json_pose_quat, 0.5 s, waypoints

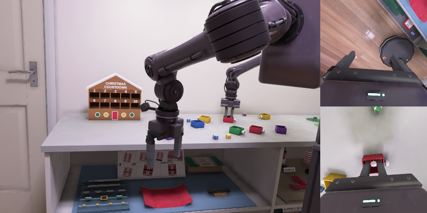R 494 -476 23, 0 0 -100, -86 -51 0, 20. L 271 388 72, 0 0 -100, 0 -100 0, 110. Base. Camera -180 930 372, 65 -73 -20, -74 -67 6
{"right": {"position": [0.494, -0.476, 0.023], "rotation": [0.000, -0.870, 0.494, 0.000], "gripper": 0.020}, "left": {"position": [0.271, 0.388, 0.072], "rotation": [0.000, 1.000, 0.000, -0.001], "gripper": 0.110}, "base": [0.000, 0.000, 0.000]}

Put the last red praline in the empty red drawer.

{"right": {"rotation": [0.002, -0.870, 0.494, -0.001], "gripper": 0.035}, "left": {"position": [0.270, 0.387, 0.072], "rotation": [0.001, 1.000, 0.000, -0.001]}}
